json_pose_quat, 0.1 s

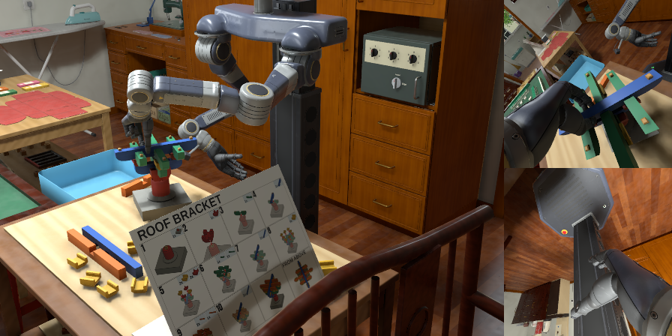R 85 -82 763, -42 90 -13, -31 -27 -91, 96, tips 15 -12 123, 21 106 124, 4 106 125, -13 107 122, -28 104 102. L 546 38 1008, -2 2 -100, 34 94 1, 14, tips 15 -32 124, 24 -61 125, 7 -61 125, -10 -43 56, -22 -42 51. Base. Camera 1363 1392 1606, -62 -68 -40, -73 68 -3
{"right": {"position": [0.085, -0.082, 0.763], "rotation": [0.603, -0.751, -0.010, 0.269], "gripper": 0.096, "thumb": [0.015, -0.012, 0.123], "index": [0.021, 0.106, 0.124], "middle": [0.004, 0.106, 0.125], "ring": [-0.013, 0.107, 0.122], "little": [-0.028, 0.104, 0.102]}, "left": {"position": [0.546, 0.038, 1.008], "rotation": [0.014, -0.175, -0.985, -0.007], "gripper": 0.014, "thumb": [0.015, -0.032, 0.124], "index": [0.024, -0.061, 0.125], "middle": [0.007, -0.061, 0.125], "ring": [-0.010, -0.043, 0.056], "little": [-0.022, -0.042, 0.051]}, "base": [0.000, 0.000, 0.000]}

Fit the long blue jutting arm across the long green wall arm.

{"left": {"position": [0.546, 0.038, 1.003], "rotation": [0.013, -0.174, -0.985, -0.007], "gripper": 0.000, "thumb": [0.016, -0.055, 0.116], "index": [0.022, -0.052, 0.122], "middle": [0.005, -0.049, 0.119], "ring": [-0.011, -0.042, 0.056], "little": [-0.021, -0.042, 0.051]}}
